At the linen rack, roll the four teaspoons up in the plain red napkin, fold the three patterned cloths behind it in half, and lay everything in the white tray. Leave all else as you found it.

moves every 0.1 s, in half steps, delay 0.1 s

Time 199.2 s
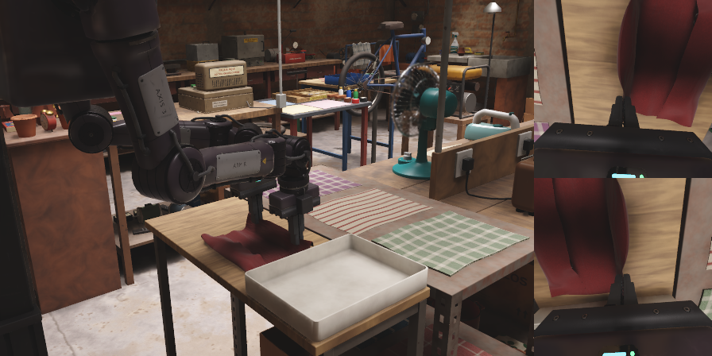C518 R511620511505600504581494559002e456553435 L486620545506600504419507441002e397553521

R483470486504500491500 L482470487505500493500
R478470485507500492500 L476470486506500490500
R475472484509500491500 L475472484508500489500
R472476483508500489500e486504462 L473476485508500489500
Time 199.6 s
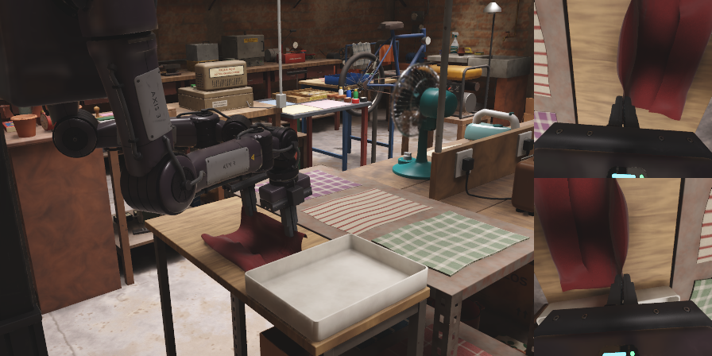C518 R507614509511599508580486558002e454555427 L483614542512599508420515442002e388554520

R472478483508500489500 L472480483508500489500
R472482483508500489500 L472484483508500489500
R472486483508500489500 L472484481508500489500
R469488481509500488500 L469486481509500488500
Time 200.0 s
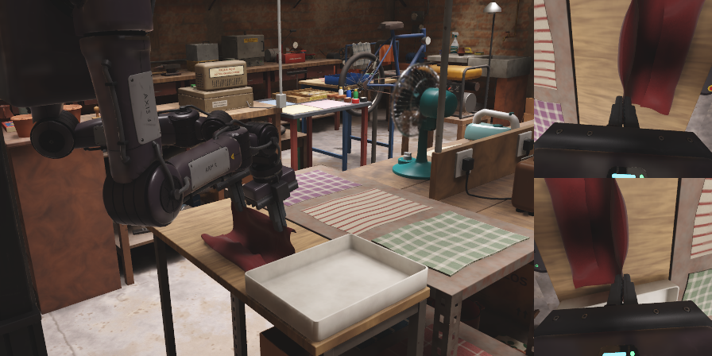C518 R501609505520597514578476557002e451555417 L477609539520597515422525443002e376554523

R468488479509500488500 L468488479509500488500
R468490479509500488500 L468492479509500488500
R469494481509500488500 L468496479509500488500
R469500481509500488500 L469500481508500489500e474470560
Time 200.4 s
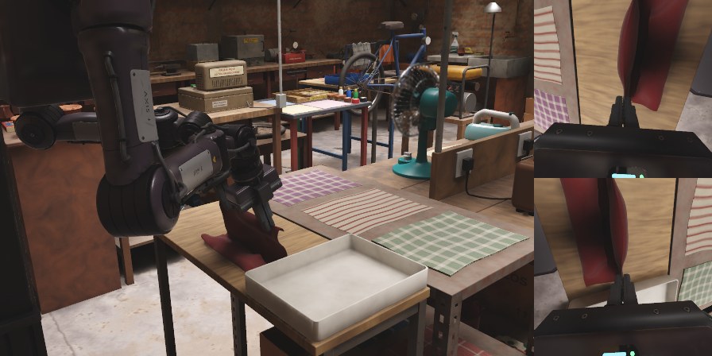C518 R494607501528594521576465555002e453554404 L470607534529593521425536445002e365550534

R469504481508500489500 L472504481507500487500e485468561
R472508481508500489500 L472508479508500489500e499464564
R472512483508500489500 L472512481509500488500e513466561
R474514482508500489500 L474514482508500489500e521472550
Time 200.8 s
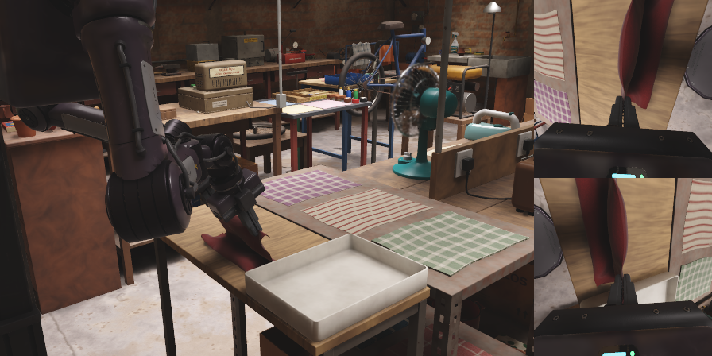C518 R488607497536589527572455552002e459550395 L464608530537589527428546447002e362543549

R474514482508500489500 L474516482508502489500e527480537
R475514484508500489500 L475516484509500491500e529488523
R477518483508500489500 L475518484509500491500e529496511
R480522484506500490500 L478520485507500492500e524502503
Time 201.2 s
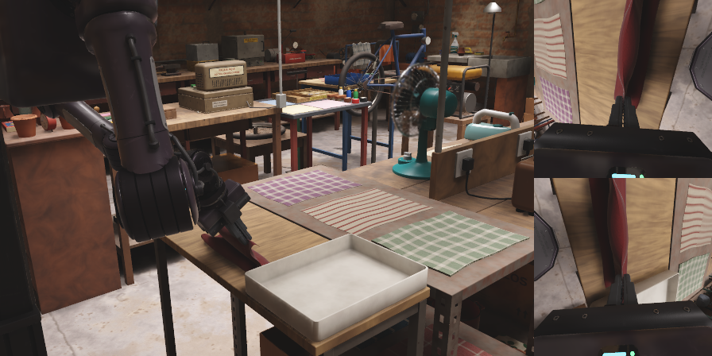C518 R482611493544584532568446549002e462548392 L458611527544584532432555451002e367538557

R481522486506500490500 L481522486507500492500
R481520490507500492500 L484522488507500492500
R484520491505500493500 L483522489505500493500
R485520490503500494500 L484520488503500494500
